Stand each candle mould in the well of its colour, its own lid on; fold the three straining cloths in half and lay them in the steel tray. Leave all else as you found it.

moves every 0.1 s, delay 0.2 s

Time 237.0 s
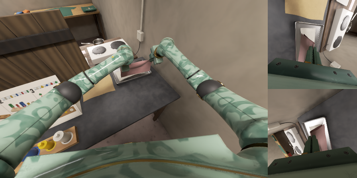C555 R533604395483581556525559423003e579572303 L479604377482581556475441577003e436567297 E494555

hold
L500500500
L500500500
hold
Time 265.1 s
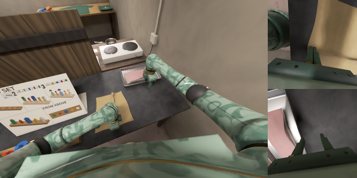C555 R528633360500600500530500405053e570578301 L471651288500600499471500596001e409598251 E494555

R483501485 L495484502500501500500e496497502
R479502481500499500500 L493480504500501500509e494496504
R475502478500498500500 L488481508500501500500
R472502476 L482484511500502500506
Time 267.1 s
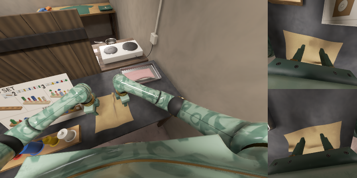C555 R484637323500600500539500408053e549588292 L438637307501600500479500598050e390585253 E494555

L500500499
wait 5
R501500499
hold
hold
R500500500
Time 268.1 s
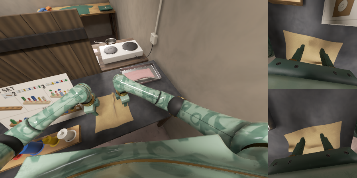C555 R484637323500600500539500408053e549588292 L438637307501600500479500598053e390585253 E494555

hold
R500500500 L500500500
R500503500500499500500 L500503500
R500507501 L499507500500499501500
R501511502 L498511501
R501515502500499500500 L498515501500499500500
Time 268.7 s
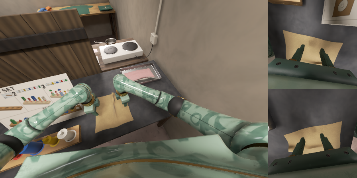C555 R484638323500600500540500408053e549588292 L438638307501600500479500598053e390585253 E494555

R501516501 L498516501501499500500
R501516501500499500500 L498516500
R501516501 L499516500
R500515501 L500516500
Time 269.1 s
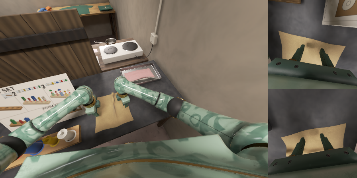C555 R484644323500600500541500409053e548589291 L437644308500600500477500597053e391587252 E494555

R500511500 L500512500
R500507499 L500507500
R500503499
L500501499500500500497
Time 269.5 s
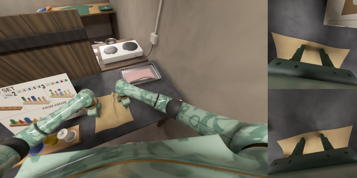C555 R485650324500600500541500409053e547589290 L437650308500600500477500597053e393589250 E494555

R500501500 L500501499500500500496
hold
L500501500500500500503
hold
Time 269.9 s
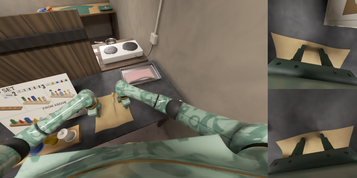C555 R484651324500600500541500409053e547590290 L437651308500600500477500597049e393589250 E494555

hold
hold
R502501499500501500500 L500501499500499500500
R504501498500503500500 L499501498
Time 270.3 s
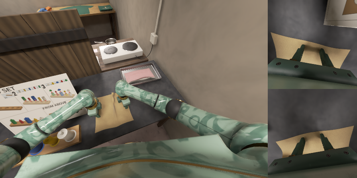C555 R484651324500600500541500409053e547590290 L437651308500600500477500597052e393589251 E494555

R506501498500504500500 L499501497500498500500
R507501497500504500500 L499501496500498500500
R508501497500504499500 L498501496500498500500
R509501497500505499500 L498501496500498500500
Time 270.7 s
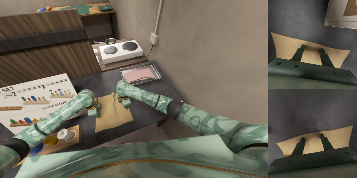C555 R486651323500600500538500407052e549590289 L437651307500600500475500597052e393589250 E494555

R508501497500505500500 L498501496499498500500
R507501497500504500500 L498501496499498500500
R507501498500504500500 L498501497500498500500
R506501498500503499500 L499501497
